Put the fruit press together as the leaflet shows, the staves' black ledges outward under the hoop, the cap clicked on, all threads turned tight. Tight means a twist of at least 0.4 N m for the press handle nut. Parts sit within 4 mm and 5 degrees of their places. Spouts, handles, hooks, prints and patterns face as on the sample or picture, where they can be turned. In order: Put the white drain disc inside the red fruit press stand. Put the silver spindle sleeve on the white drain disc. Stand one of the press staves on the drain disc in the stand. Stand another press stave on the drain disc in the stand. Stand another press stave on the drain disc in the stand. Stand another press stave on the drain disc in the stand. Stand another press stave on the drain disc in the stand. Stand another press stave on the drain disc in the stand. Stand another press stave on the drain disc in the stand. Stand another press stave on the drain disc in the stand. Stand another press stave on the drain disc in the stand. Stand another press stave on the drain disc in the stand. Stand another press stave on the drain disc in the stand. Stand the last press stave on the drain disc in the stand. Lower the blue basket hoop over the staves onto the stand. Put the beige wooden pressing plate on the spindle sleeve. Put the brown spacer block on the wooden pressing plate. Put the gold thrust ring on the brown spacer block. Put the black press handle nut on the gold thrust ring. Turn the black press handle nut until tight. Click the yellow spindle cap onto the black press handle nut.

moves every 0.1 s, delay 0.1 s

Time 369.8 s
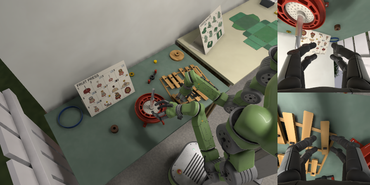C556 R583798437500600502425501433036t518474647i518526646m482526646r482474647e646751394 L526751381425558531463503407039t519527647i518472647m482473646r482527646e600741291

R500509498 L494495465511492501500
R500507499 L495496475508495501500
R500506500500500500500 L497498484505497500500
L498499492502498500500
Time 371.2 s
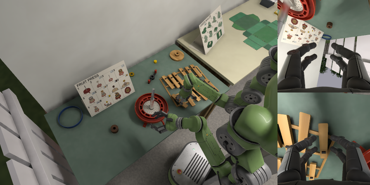C556 R583801436500600501425501434036t518474647i518526646m482526646r482474647e647751394 L522748366421553531474517405039t519527647i518472647m482473646r482527646e609737282

R501507499
R501512499
R501516498499501500500
R502517499
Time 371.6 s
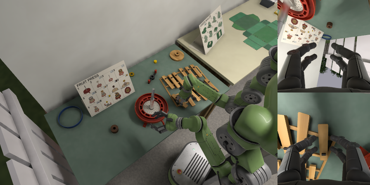C556 R583805435500600501425501434036t518474647i518526646m482526646r482474647e647751394 L522748366421553531474517405039t519527647i518472647m482473646r482527646e609737282

R502516499
R501512499
R501507499
hold
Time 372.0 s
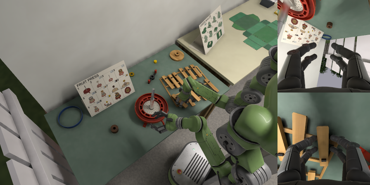C556 R583810435500600500425500434036t518474647i518526646m482526646r482474647e648751393 L522748366421553531474517405039t519527647i518472647m482473646r482527646e609737282

hold
hold
Rt500505500i500495500m500495500r500506500 L504502504501501498500t500495500i500505500m500504501r500496501
L507504510503502495500
Rt500505500r500506500 L511507518504504491500t500495500i500505500m500504500r500495500
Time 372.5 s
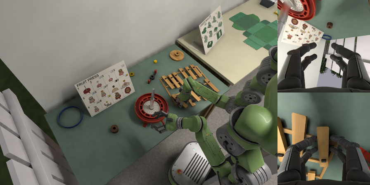C556 R584810435500600501425500434032t518476647i518524646m482524646r482476647e648751393 L523748368423555533474519405034t519525647i518475647m482474647r482526647e608737283

Rt500505500i500495500m500495500r500503500 L515509525505506488500i500503499m500503499r500497499
Rt500503499i500495499m500495499r500506498 L518511531507508485500t500494498i500510497m500510497r500490497
Rt500508497i500488496m500488496r500513495 L521512536509509483500t500498499i500503499m500503499r500497499
Rt500513495i500481493m500481493r500521492 L522513538509509482500t500495498i500508498m500508498r500492498
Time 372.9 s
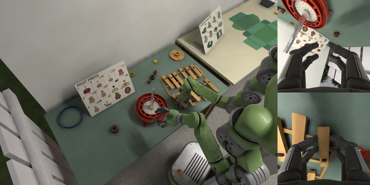C556 R584810435500600501425500434026t518479647i518521647m482521647r482479647e648751393 L532753382441566546470535411020t519519645i518483645m482482645r482518645e604739289

R500500500t500513495i500480492m500480492r500521492 L523514538509510481500t500502502i500496502m500497502r500503502
R500492500r500520492 L522514538510510481500t500503502
R500483501499497500500 L522514538510510482500
R501476508497486500500 L522514538510510482500t500501500e489508521
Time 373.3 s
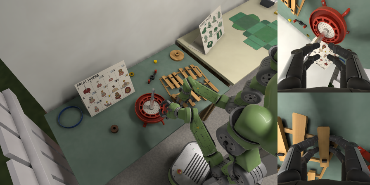C556 R584806435500600500426500433025t518480646i518521646m482521646r482480646e648751393 L542759399467571562470555422025t519521647i518480647m482480647r482520647e600741298

R501472518494473501500 L523514538511510482500m500499500r500501500
R500478527492460503500 L522515538511510482500
R500487532490452505500 L522516538511510482500
R500490534490449507500 L522515539512509482500
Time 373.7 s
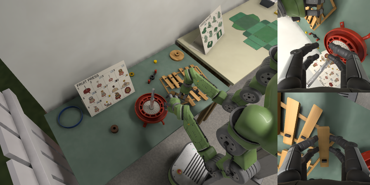C556 R584797445499599488472488405025t518480646i518521646m482521646r482480646e640749402 L553765416496566575477573435026t519521647i518479647m482479647r482521647e596744306

R500490533491449509500 L522515538512509483500
R501490533491449511500 L522515537512509483500
R501490533491449513500 L521515536512508484500
R500491532492451515500 L518515533510507487500
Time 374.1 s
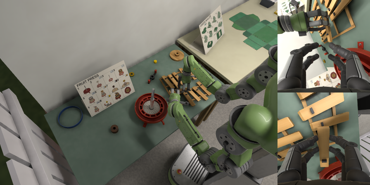C556 R584792458498596474538477410025t518480646i518521646m482521646r482480646e632743417 L562770431518553583488585449026t519521647i518479647m482479647r482521647e590746315

R500492530492455516500 L515514530508505490500
R500493526493462515500 L512512525505503494500
R500493521495469513500 L509510519503502497500
R501495514497478510500e493479519 L506507513e496501508
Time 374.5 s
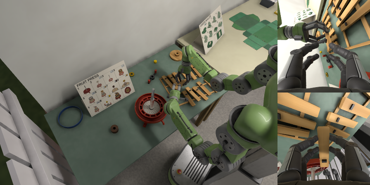C556 R584788470497592461587483453025t518480646i518521646m482521646r482480646e628733431 L569775444530541586497591458026t519521647i518479647m482479647r482521647e586747322

R501498508498486507500 L504505508e497501507
R500499503500493503500 L502503503e498500505
R500500500501498501500 Le499500502
hold
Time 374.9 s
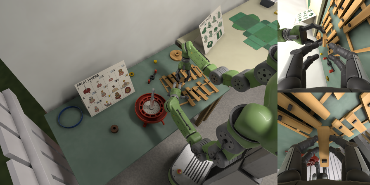C556 R584787474497591458595490471025t518480646i518521646m482521646r482480646e627730434 L570777447531541586497591458026t519521647i518479647m482479647r482521647e585747324

L500500499
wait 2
R499501499
hold
R499500499
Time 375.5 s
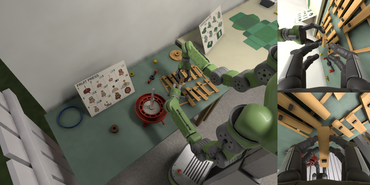C556 R584787474496591458595490470025t518480646i518521646m482521646r482480646e627730434 L570776447531541586497591458026t519521647i518479647m482479647r482521647e585747324

hold
hold
L500501499
L501502501t500495500i500506500m500505500r500494500
L502504506
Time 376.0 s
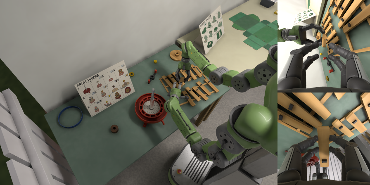C556 R584787474496591458595490470025t518480646i518521646m482521646r482480646e627730434 L570777447531541586497591458025t519521647i518479647m482479647r482521647e585747324

L504505510t500495500i500506500m500506500r500494500
L505506513t500495500i500506500m500506500r500494500
L505507512t500495500i500506500m500506500r500494500
L504506510t500495500i500506500m500506500r500494500
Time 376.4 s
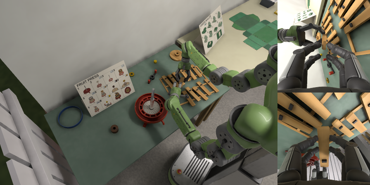C556 R584787474496591458595490470025t518480646i518521646m482521646r482480646e627730434 L572779452531541586497591458011t519514647i518487647m482486647r482513647e584747329

L503503506t499500500i500501500m500506500r500494500
Li500501499m500506500r500494500
L501500499501500500500t500497499i500504498m500502499r500498499
Lt500489496i500514495m500510495r500490495
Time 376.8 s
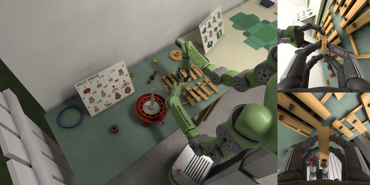C556 R584787474496591458595490470025t518480646i518521646m482521646r482480646e627730434 L573780455531541586497591458010t518514647i518488647m482492647r482507647e584747330

L500501499t500483492i500523489m500519489r500481489
Lt500480490i500529485m500524486r500476486
Li500528485
hold
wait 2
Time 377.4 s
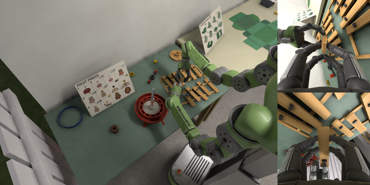C556 R584787474496591458595490470025t518480646i518521646m482521646r482480646e627730434 L573780455531540586497591459006t518511647i518489647m482495645r482505645e584747330

hold
Rr500519493 L499500498
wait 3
R500501499t500506498i500490497m500490497r500510497 L500500498
Rt500501500i500499500m500499500r500501500
Rt500499500i500501500m500501500r500499500
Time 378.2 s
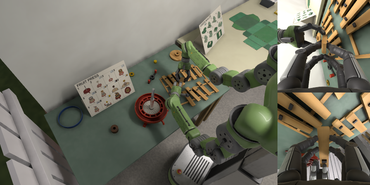C556 R584787473496591458595490470026t518479647i518521646m482521646r482479647e627730434 L573780455531540586497591459006t518511647i518489647m482495645r482505645e584747330

Rt500499500i500501500m500501500r500499500
Rt500498500i500502500m500502500r500498500 L500500498
R499499499t500498500i500502500m500502500r500498500 L499500497
R500493502t500497500i500503500m500503500r500498500 L496501492499500500500
R500487506500502499500i500502500m500502500r500497500e496485508 L490500487496499501500e500501498
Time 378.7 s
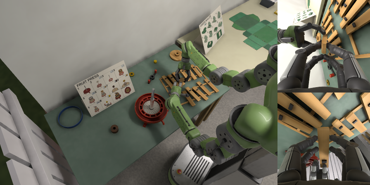C556 R584786474496591458595490470032t518476647i518524647m482524647r482476647e627729434 L572780454531540586497591459006t518511647i518489647m482495645r482505645e584747329

R496487510502512494500 L478489490487497503500
R490491511505524489500m500501500 L464475498478494505500
R485501509507536485500 L454467503472491505500
R483510506508543483500 L449465503470488505500
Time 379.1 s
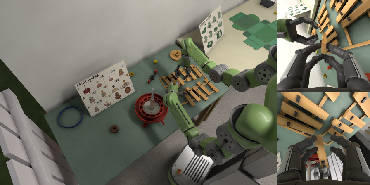C556 R581781478497593463583482447035t518474647i518526647m482526647r482474647e624727436 L561773451523560576495579439006t518511647i518489647m482495645r482505645e579742337

R482513505508546483500 L446468498469484503500i499527485
R482513505509548485500 L445471493470481500500i499527485
R482513504510549487500 L445475486471477498500i499527485
R482513504510549489500e495502497 L445481480473473496500i499527485e470446537
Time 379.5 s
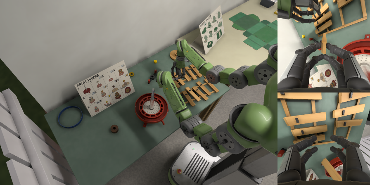C556 R573788482499598478514478403035t518474647i518526647m482526647r482474647e620729434 L534760449505591542517541410006t518511647i518489647m482495645r482505645e567727357

R482513505510549491500 L445485474475469495500i499527485
R482513504510549492500 L448488470478466495500i498527485
R482513504510547494500 L452491467482462496500i498527485
R484512504509544496500 L459494465486460497500i498527485
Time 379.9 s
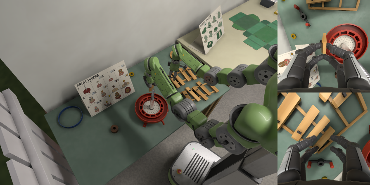C556 R565794485501600492445494417035t518474647i518526647m482526647r482474647e616729432 L511755436499599511563509423006t518511647i518489647m482495645r482505645e555708366

R487513502508538498500 L470497466490463498500i498527486
R490515502507529499500 L480500469494469499500i498527486
R495516500504517500500 L493505478497480500500i498527485
R499513500502507501500 L503507488499491500500i498527485
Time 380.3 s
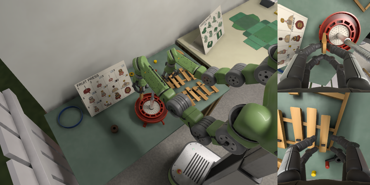C556 R560800487503600501415503448035t518474647i518526647m482526647r482474647e613727431 L501755424499600500591501458006t518511647i518489647m482495645r482505645e550703364

R500508499 L505505495500497500500i498527485
R501503499500501500500 Li498527486
R501501499 L501501499i498527486
Li498527486
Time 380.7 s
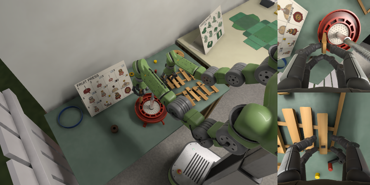C556 R560802487502600501414502450035t518474647i518526647m482526647r482474647e612727431 L502756423499600500592501461006t518511647i518489647m482495645r482505645e551705362

R500501499 Li498527485
R501505499 L504503498500500501500i498527485
R501511499 L507505497501500502500i498527486
R501515499500500501500 L506506497i498527486
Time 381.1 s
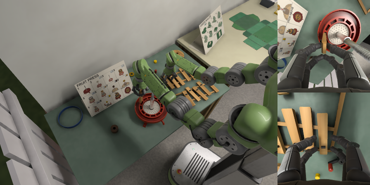C556 R560804487503600501414503450035t518474647i518526647m482526647r482474647e612727432 L503758422499600500592501460006t518511647i518489647m482495645r482505645e553707361

R501516499 L503507498i498527486
R501515499499500501500 L501508499i498527485
R500511500 L500509499i498527485
L500508499t501481491i498527486
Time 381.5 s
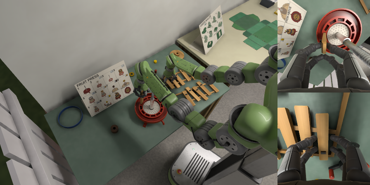C556 R560810487501600500414501450035t518474647i518526647m482526647r482474647e611724434 L504760422498600501592502460006t518511647i518489647m482495645r482505645e553708361

R501502499 L501508499i498527486
Li497527486
Li497527485
Li498527485
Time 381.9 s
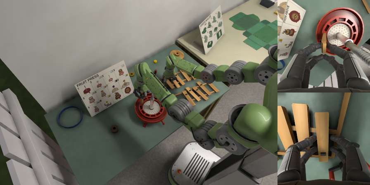C556 R560811487501600500414501450035t518474647i518526647m482526647r482474647e611725434 L504763422498600501592502460006t519511647i518489647m482495645r482505645e553709361

Li498527485
Rt500503500i500497500m500497500r500503500 L500502499t500485494i498521490m500517491r500483491
Rt500505500i500495500m500495500r500506500 L500507499t500495498i499508497m500506497r500494497
Rt500505500i500495500m500495500 L501510498t500501500i500499500m500499500r500501500
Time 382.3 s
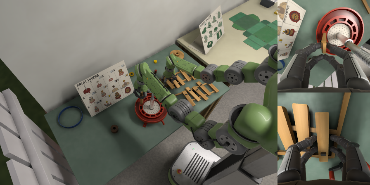C556 R560811487501600500414501450031t518477647i518523647m482524647r482476647e611725434 L504764422498600501592502460007t519512647i518489647m482494645r482505646e553710361

Rt500505500i500495500m500495500r500506500 L501509498t500501500i500499500m500499500r500501500
Rt500501500i500498500m500499500r500502500 L501506499t500502500i500499500m500499500r500501500
Rt500506498i500491497m500491497r500509497 Li500498500m500498500r500502500
Rt500511496i500483494m500484494r500516494 L500499499t500505499i500495499m500493500r500507500
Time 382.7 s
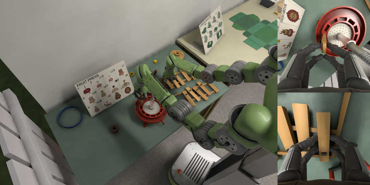C556 R560810487501600500414501450027t518479647i518522647m482522647r482479647e611725434 L504766422498600501592502460012t519514647i518486648m482492646r482507646e553711361

Rt500515494i500478491m500479492r500521491 L500492499t500509499i500492499m500488500r500512500
R500499499i500479492r500520492 L499484498t500506500r500511501e496494502
R500494499i500480492 L489479494504500496500i500496500m500493501r500508501
R501487498t500513495 L481479489508499491500
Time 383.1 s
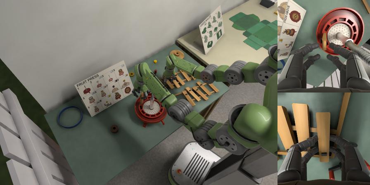C556 R560810487501600500414501450025t518480646i518521646m482521646r482480646e611726433 L502760421500600503592501460026t519521647i518479647m482481646r482519647e551709360

R503478496499495500500 L489489478513500484500r500502500
R506473491497487501500 L506502468518501479500t499500500m500499500
R512476484494476502500 L525506462521502477500
R518483478491466504500 L540505462523504478500
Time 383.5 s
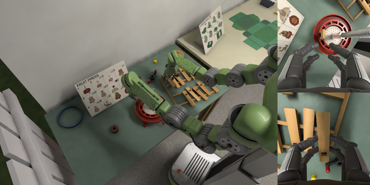C556 R563799483500600496425497434025t518480646i518521646m482521646r482480646e616731429 L504758410527592526590485458026t518521647i518479647m482479647r482521647e548710346

R521488476490461506500 L551506470525509482500
R521490476490459507500 L556508481528515488500
R520491476491459508500e505504499 L558511496531520498500e536530474
R519491476491459510500e513508494 L557513509533524508500e538533481
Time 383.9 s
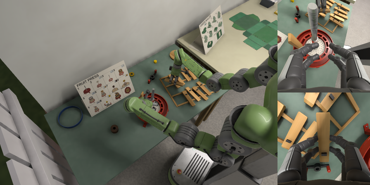C556 R571794472496598481476480405025t518480646i518521646m482521646r482480646e623736425 L527760402549570552576494436026t518521647i518479647m482479647r482521647e562722330

R520491476491460512500e514508493 L555514520534526517500
R520491476491461513500 L553514527534526523500
R520490476492461515500 L551514531534525528500
R519491476492462516500 L550515533533523531500
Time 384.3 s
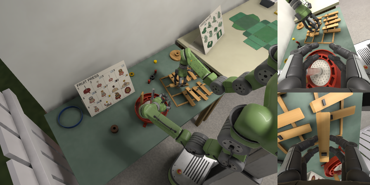C556 R579789461492594466537471412025t518480646i518521646m482521646r482480646e630740421 L550765414551557564540550423026t518521647i518479647m482479647r482521647e577734324

R517492478493466516500 L547514533531521531500
R515494480494470515500 L542513532527518528500
R513495483495475513500 L533514528519512520500
R510496487496480510500 L524514523512507512500
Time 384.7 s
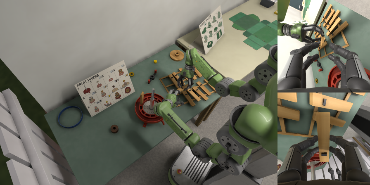C556 R587785452490588453580480443025t518480646i518521646m482521646r482480646e635735417 L569771429548549572493584447026t518521647i518479647m482479647r482521647e584740321

R507498490497486508500 L516512518506503506500
R505499493498491505500 L510510512
R502500496499496503500 L505506505
hold
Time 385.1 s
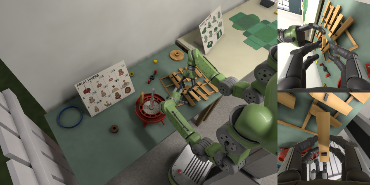C556 R588784449489586450587484453025t518480646i518521646m482521646r482480646e637732416 L572774433548548573489586450026t518521647i518479647m482479647r482521647e585741323

R500501499500500500500 L501501499
hold
hold
hold
L503503503t500494500i500505500m500505500r500495500
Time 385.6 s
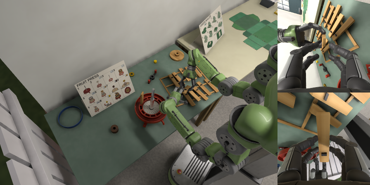C556 R588784449489586450587484453025t518480646i518521646m482521646r482480646e637732416 L572774433548549573489586450026t518521647i518479647m482479647r482521647e585741323

L506506507
L509508510t500494500i500505500m500505500r500495500
L509508511499500500500t500494500i500505500m500505500r500495500
L508507510t500494500i500505500m500505500r500495500
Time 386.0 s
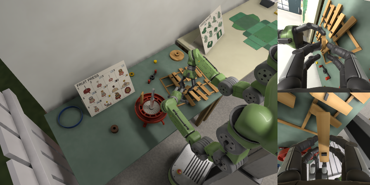C556 R588784449489586450587484453025t518480646i518521646m482521646r482480646e637732416 L576777438548549573489586449013t518514647i518485647m482485647r482515647e584742325

L505505507500500501500t500494500i500505500m500505500r500495500
L503503503t500500499i500501500m500505500r500495500
Lm500505500r500495500
Lm500505500r500495500
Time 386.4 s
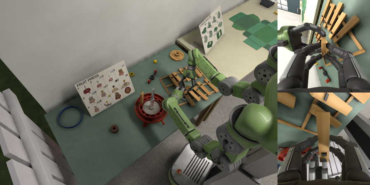C556 R588784450489586450587484453025t518480646i518521646m482521646r482480646e637732416 L577778440548550573489585449010t518513647i518486647m482491647r482509647e584742326

Lm500505500r500495500
Lt500493498i500511496m500508496r500492496
Lt500486494i500520491m500517490r500483490
Lt500481491i500527486m500524485r500476485
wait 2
Rt500507498i500489497m500490497r500510497 L500500498
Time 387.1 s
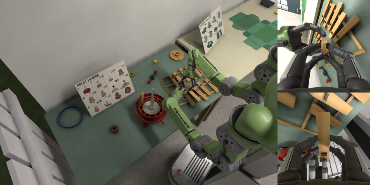C556 R588784449489586450587484453025t518480646i518521646m482521646r482480646e637732416 L577778440548550573489585449006t518511646i518489646m482495645r482505645e584742326

R500501498t500499500i500499500m500499500r500501500
Ri500501500m500501500r500499500 L500500498
Rt500499500i500502500m500501500r500499500
Rt500499500i500502500m500502500r500498500
R500500500t500498500i500502500m500502500r500498500 L500501498
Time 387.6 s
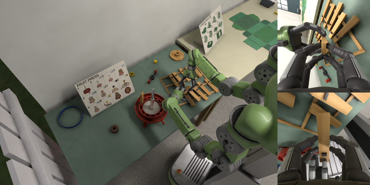C556 R588784449489586450587484453030t518477647i518524647m482524647r482477647e637732415 L577778439548550573489585449006t518511646i518489646m482495645r482505645e584742326

R500495503t500497500i500503500m500503500r500497500 L496501491499500499500
R501490506500501499500i500502500m500502500e498480505 L491500483496499496500e500500497
R504488507502508495500t500498500r500498500 L483492473486496487500
R506490505503516490500e502484498 L475482465476492479500e495496502
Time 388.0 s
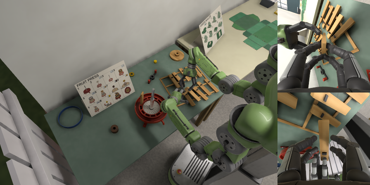C556 R589780452489587452584482449035t518475647i518526647m482526647r482475647e637727417 L572777433550552569498581441006t518511646i518489646m482495645r482505645e583741325

R507499498504526485500 L470476460468488475500
R507509493506534481500 L465473459463486475500
R507515490507538481500 L460475461461483479500
R507515489507539482500 L456479463460480485500
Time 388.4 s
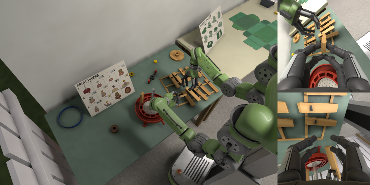C556 R592782450492593463545470416036t518474647i518526647m482526647r482474647e640732410 L558766415557565551535536414006t518511646i518489646m482495645r482505645e576735329

R508515489507540484500 L453483466460477492500
R508515490508541485500 L450486468461476498500
R507515490508542487500 L449488472464474503500
R507515490509542488500 L448489477466471507500
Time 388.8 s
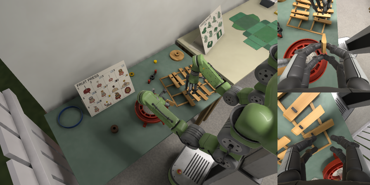C556 R596789446496598480474480406036t518474647i518526647m482526647r482474647e645741400 L533760400544586525571484431006t518511646i518489646m482495645r482505645e565721335

R508515489509542490500 L448490486468468510500e479458519
R508515490509542492500 L449490497472467513500
R507515491508539494500 L453490513478467516500
R506514492508535496500 L458491526484468517500
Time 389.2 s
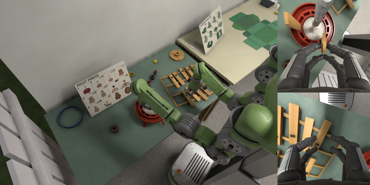C556 R599794443500600493428495431036t518474647i518526647m482526647r482474647e651746392 L513756400522597507595480474006t518511646i518489646m482495645r482505645e556708345

R505516493507529497500 L467494530490472517500
R505518494505522498500 L477497527494477515500
R503516496503512500500 L491502518497486510500
R502512498 L502506509499493505500
